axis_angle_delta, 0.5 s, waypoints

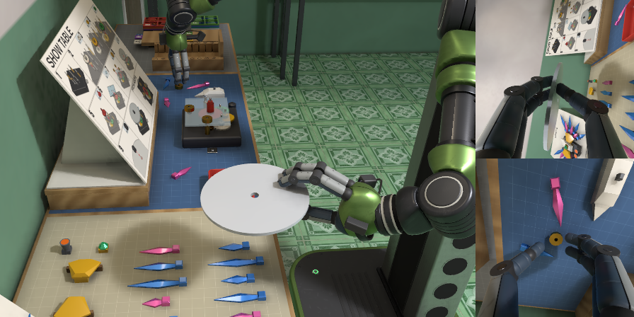R 571 -389 40, -1 0 -100, -30 95 1, 31, tips 0 -25 146, 12 24 147, -12 24 147. L 384 335 177, 88 -45 17, 15 -8 -98, 0, tips 0 9 144, 12 -7 146, -12 -6 146. Base. Camera 528 928 625, -9 -83 -56, -100 9 2

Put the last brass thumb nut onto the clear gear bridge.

right position: 0.0 0.1 -2.4; rotation: 0.00 -0.60 0.80 0.3; gripper: 3.2; thumb: 0.0 0.0 0.0; index: 0.0 0.1 0.0; middle: 0.0 -0.1 0.0
left position: 0.0 0.0 0.0; rotation: 0.20 -0.98 -0.03 0.1; thumb: 0.0 -2.5 -1.4; index: 0.0 2.7 -1.7; middle: 0.0 2.3 -1.3
base: 0.0 0.0 0.0
